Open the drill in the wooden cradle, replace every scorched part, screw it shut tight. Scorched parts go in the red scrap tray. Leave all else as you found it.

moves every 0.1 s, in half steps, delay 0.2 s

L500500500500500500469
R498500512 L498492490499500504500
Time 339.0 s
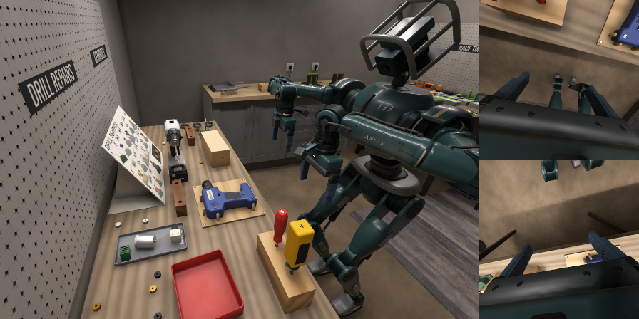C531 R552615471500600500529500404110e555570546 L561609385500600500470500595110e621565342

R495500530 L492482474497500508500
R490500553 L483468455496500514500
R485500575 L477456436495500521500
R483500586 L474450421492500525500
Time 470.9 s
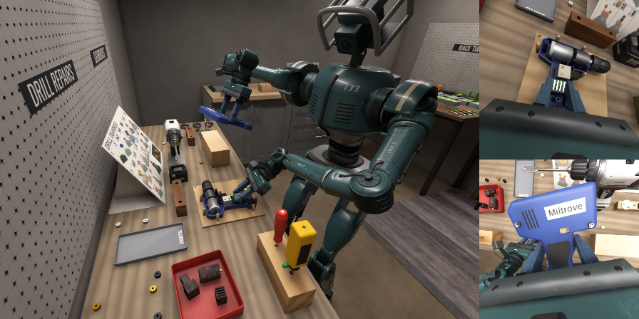C531 R495581455466591477444500583057e499546540 L505642416430571492473484595027e584588359

L501502496500500498500
L500504498497500493500
L498508498492500489500
L498510498490500486500
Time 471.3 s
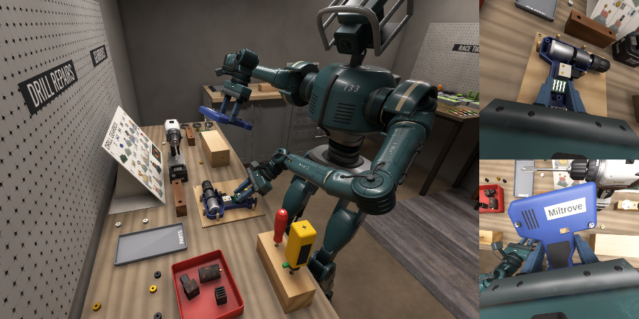C531 R495581455466591477444500583057e499546540 L506642416430571493473483595027e584588359

L498510498492500487500
L498506498495500491500
hold
hold
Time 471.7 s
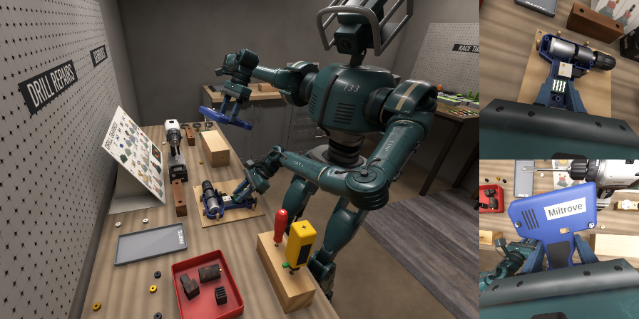C531 R495581455466591477444500583057e499546540 L505643416437577489472490596027e581587361

L498504498495500493500
L498506498492500489500
L496508499490498486500
L496506499492498487500
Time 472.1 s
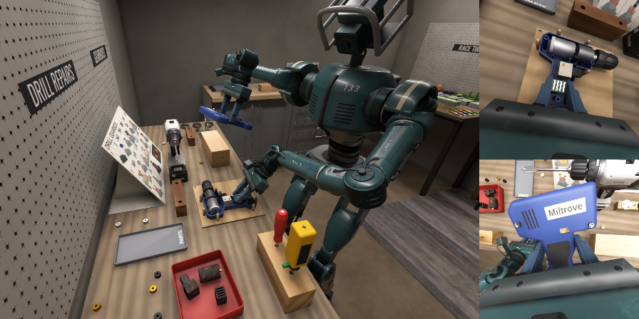C531 R495581455466591477444500583057e499546540 L505644417439579488472493596027e579586363

L498504500
L500504500498500498513
Le496494499
hold
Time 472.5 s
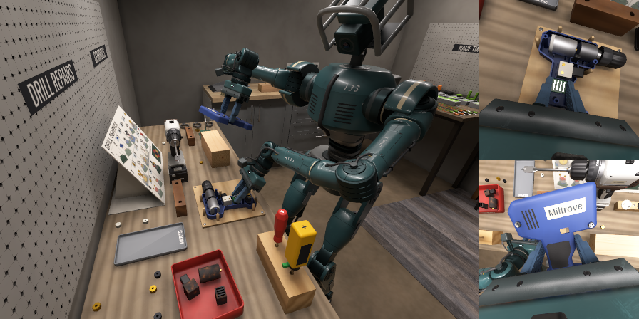C531 R495581455466591477444500583057e499546540 L504644417445582484471499596027e576585365

hold
L500500500
hold
hold
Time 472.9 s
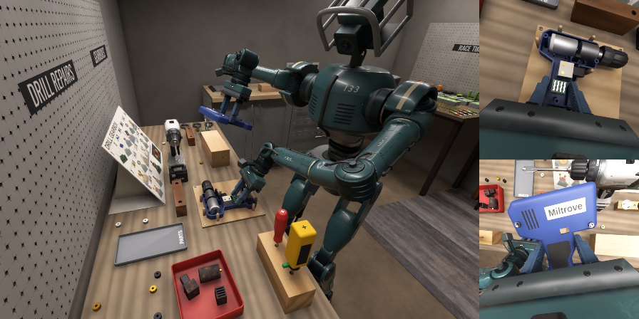C531 R495581455466591477444500583057e499546540 L504645417445582484471500596040e576584365

R498522498503504496500 L500482500
R497546493505508491500 L500462500
R495568491508512485500 L500440500
R496580489511514483500 L506428499502504500500
R496586487511514481500 L528434486512514502500e534464451
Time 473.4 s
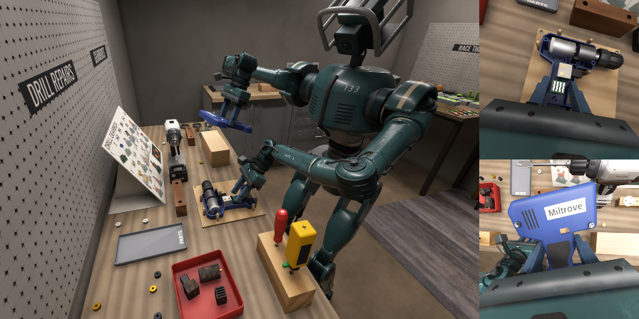C531 R495588454470593481447501585057e498549537 L504640417445582484471500596040e575581364

R496588487511514481500 L555450472522524503500e575472418
R496588487511516481500 L572460465528532504500e610480404
R496586487509516481500 L580464464530536505500e627480412
R496584487507516479500 L574466467528532502500
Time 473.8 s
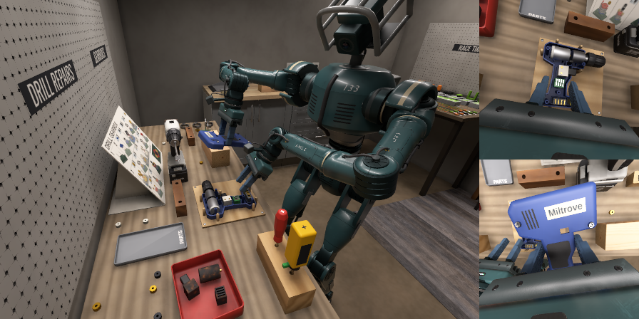C531 R494605451480598490455500590057e495553532 L510628414443582496480491598040e583576354

R498582488507514481500 L563470473524528500500
R497570491506512485500 L548478479520522499500
R497550493504508488500 L533484485514514500500
R499526496501504494500 L517492495
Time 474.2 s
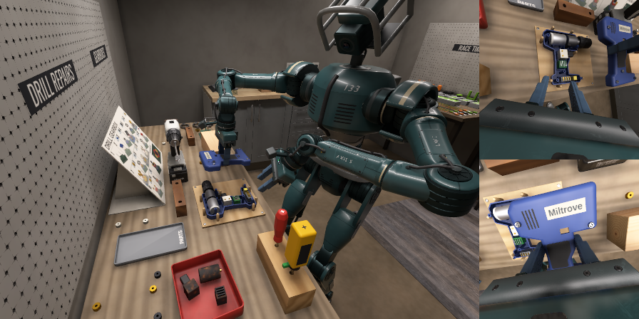C531 R493623448495600498466500594057e493561524 L526620407444579526504471596040e609571339

R500508498500502498500e499496496 L504498499
R500498500
hold
R501498496
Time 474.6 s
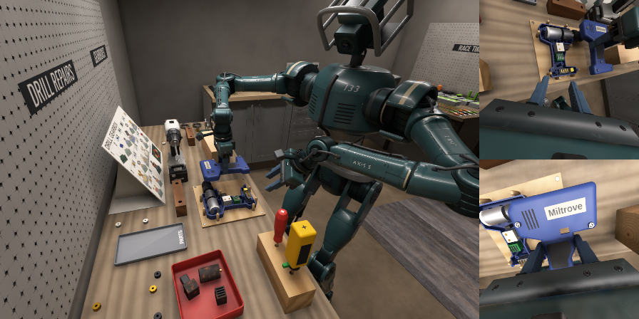C531 R493630448500600500470500596057e492563522 L530618405446577534510465593040e616570337

R503498478
R507500457
R510502435
R512502419
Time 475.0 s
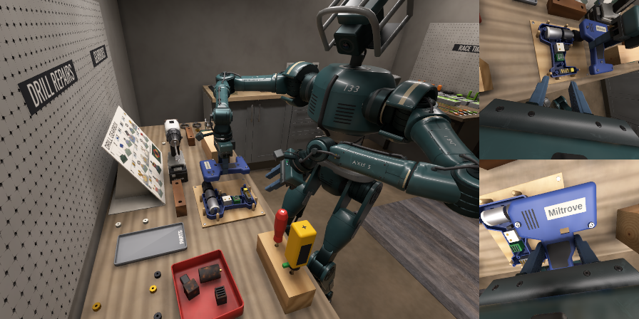C531 R493630444500600500470500596057e492563517 L530618405446577534510465593040e616570337

R515502413498500500500
R515504415
R513512429
R508520445
